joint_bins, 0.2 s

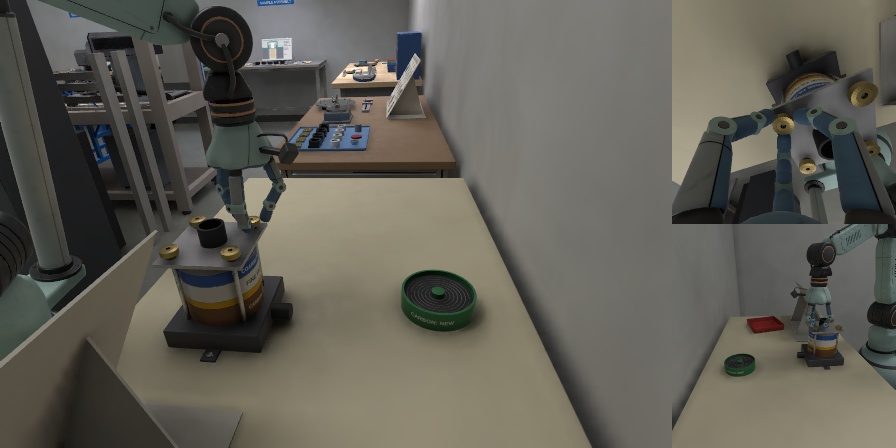R joints -16 -6 111 -3 65 167, 343 94 169, -1 0 -100, -87 -49 0, 27, tips 0 -21 147, 19 11 147, -19 11 147. Torso joints 168. Base. Camera 500 -430 431, -4 88 -47, 100 2 -5

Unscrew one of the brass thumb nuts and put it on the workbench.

128 128 129 128 127 128 15 128 129 127 126 127 127 129 127 127 128 128 128 128
